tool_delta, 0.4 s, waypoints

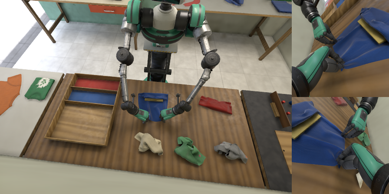R -8 947 332, 1 100 -6, 99 -2 -15, 0, tips 13 46 123, 21 49 125, 3 48 126, -12 47 122, -28 49 109. L 143 945 338, -3 100 -7, 100 4 7, 0, tips 13 -41 125, 22 -48 125, 7 -51 126, -13 -47 121, -28 -49 110. Base. Camera 962, 1 88 48, 100 -1 0

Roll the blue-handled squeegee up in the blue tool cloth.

R501497501500500500500t503499498i500505500m500510501r499514501l498512502 L500500501500500500500t505464481i497518491m498512493r500500500l500499500 B500500500
